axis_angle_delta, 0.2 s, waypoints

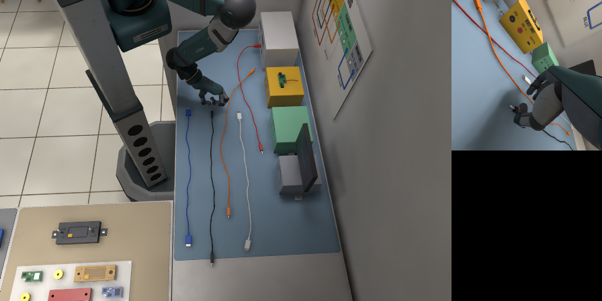R 199 -230 33, -10 -26 -96, 74 -67 11, 13, tips 18 27 106, 17 67 108, 6 44 74. Base. Camera -171 -873 1076, 26 39 -88, 85 -53 1

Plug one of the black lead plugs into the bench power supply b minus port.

position: -3.9 -1.5 -0.3; rotation: -0.23 0.92 0.30 10.8; gripper: 1.3; thumb: 0.0 0.0 0.0; index: 0.0 0.1 0.0; middle: 0.0 0.0 0.0
base: 0.0 0.0 0.0
